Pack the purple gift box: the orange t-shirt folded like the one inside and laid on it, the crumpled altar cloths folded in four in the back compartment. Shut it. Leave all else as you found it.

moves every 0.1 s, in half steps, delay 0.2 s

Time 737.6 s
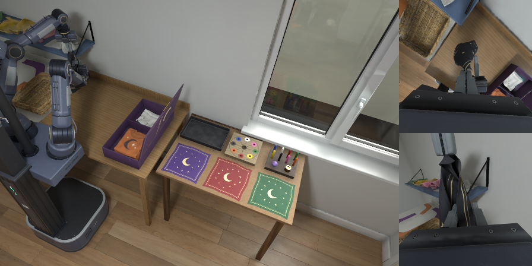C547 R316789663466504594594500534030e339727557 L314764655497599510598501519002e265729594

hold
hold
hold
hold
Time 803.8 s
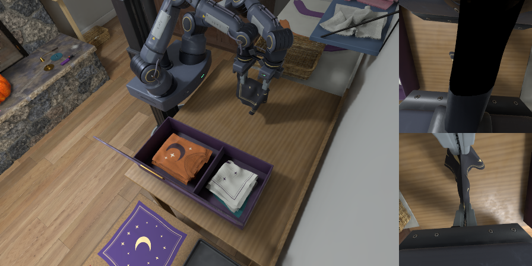C555 R531691448500600500436500423003e469609491 L551685430492600505564501577002e536630503

hold
hold
hold
hold
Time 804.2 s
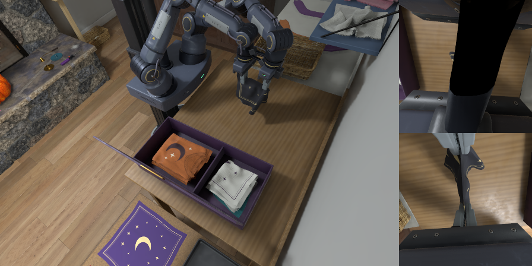C555 R531691448500600500436500423003e469609491 L551685430492600505564501577002e536630503

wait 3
R501496492498496500500 L503496496496496499500
R506496483494490501500 L511492492494490499500
R507496479492486499500 L517490490492486499500
R509496477492486499500 L517492488492486499500
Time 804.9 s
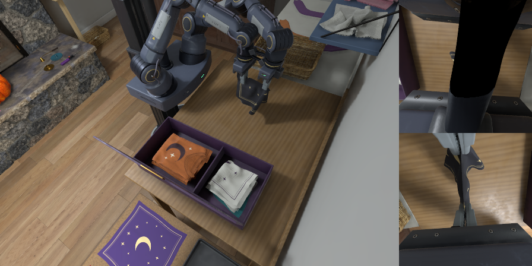C555 R531691447500600499438499422003e470609490 L552685430493600503562502578002e536630503

R511494474490484499500e512508498 L517490488490484499500
R510496472490482499500e514510498 L518488487490482499500
R512494470490482497500 L520488487490482499500
R512494468488482498500 L520488485490482499500
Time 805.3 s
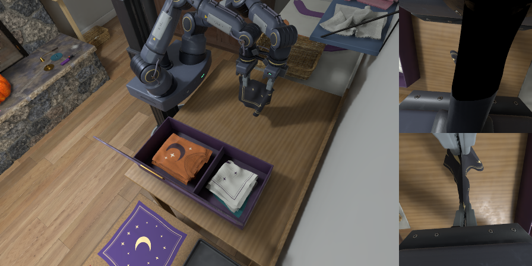C555 R534690441500600493447494415003e472611490 L556683427493600496553507585002e536630504

R515494464488480500500 L522488483488480498500
R515494464488478500500 L522488483488478498500
R517492461486478500500 L524486485486478500500
R517490461486476498500 L524486483486476500500
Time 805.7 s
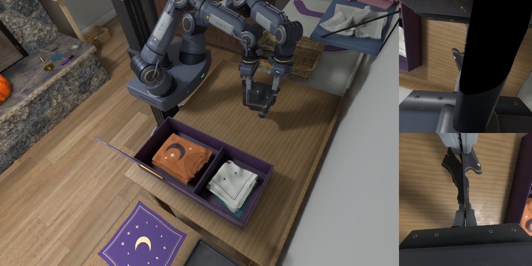C555 R537689434502599485459487410003e474611487 L561681424495599488541513590002e537631504

R519492461486476498500 L524486483486476498500
R519492459486476498500 L522488483486476498500
R520490455486476500500 L524486483486476498500
R522488457486474500500e514508486 L524488483486474500500
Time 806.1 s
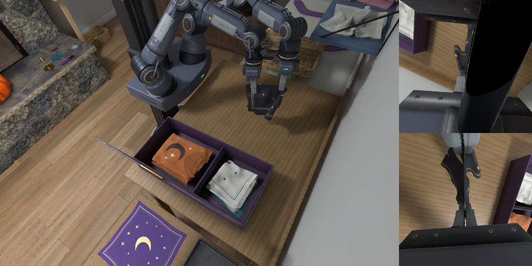C555 R541688426507597476475478406003e476612484 L566678420498597477525523594002e537630506

R522490455484474498500 L524488483486474500500
R522490457484474498500 L524488483486474498500e507506505
R524488454484474498500 L522486481484474498500
R524488454486474498500 L522488481484474498500
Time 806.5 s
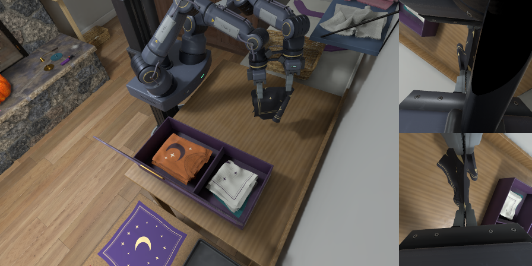C555 R546686416512594467492468406003e478613481 L572676416504594467507532594002e538630507

R526488454486474498500 L522486481484474498500
R524488454484474498500 L522486481486474498500
R526488454484474498500 L522488481486474498500
R526486456484474498500 L520490481484474498500
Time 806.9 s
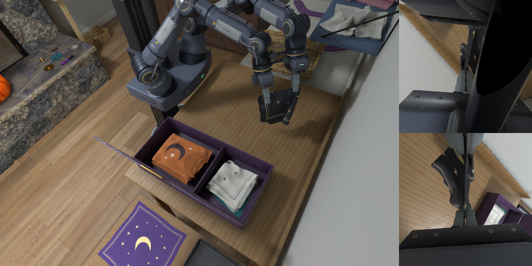C555 R552684407520590460510458410003e479613476 L577674412512590458490543590002e538630508

R528486456484474498500 L518490481484474500500
R528486456486474498500 L518490481486474500500
R527486458486476500500e510510468 L518490481486476498500
R525486458486476500500e510510470 L516490482486476498500
